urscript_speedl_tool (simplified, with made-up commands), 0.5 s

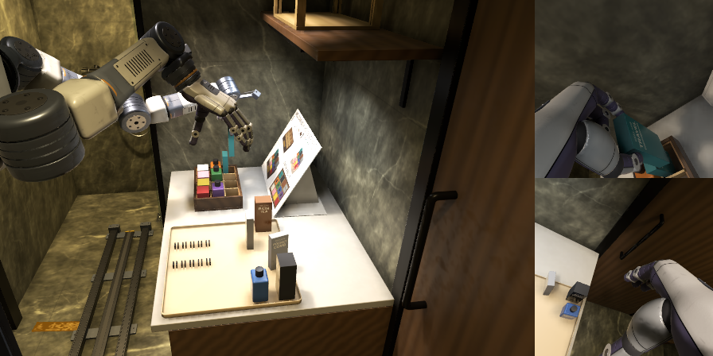R -97 326 785, 0 100 0, 100 0 -8, 96, tips 15 -12 123, 21 106 124, 4 106 125, -13 107 122, -28 104 102. L -133 542 1437, -1 100 9, 16 9 -98, 31, tips 15 -15 125, 15 -78 126, 6 -45 63, -10 -43 56, -22 -41 51. Base. Camera 772, 1 47 88, 100 -1 0

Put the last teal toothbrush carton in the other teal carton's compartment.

right: speedl(in_tool([0.000, 0.000, 0.000, 0.00, 0.00, 0.00]), a=5)
right: rq_move(0)
right: set_thumb([0.000, 0.000, 0.000])
right: set_index([0.000, 0.000, 0.000])
right: set_middle([0.000, 0.000, 0.000])
right: set_ring([0.000, 0.000, 0.000])
right: set_little([0.000, 0.000, 0.000])
left: speedl(in_tool([-0.002, 0.009, 0.105, 0.00, 0.00, 0.00]), a=5)
left: rq_move(212)
left: set_thumb([0.000, 0.000, 0.000])
left: set_index([0.000, 0.000, 0.000])
left: set_middle([0.000, 0.000, 0.000])
left: set_ring([0.000, 0.000, 0.000])
left: set_little([0.000, 0.000, 0.000])
set_base([0.000, 0.000, 0.000])
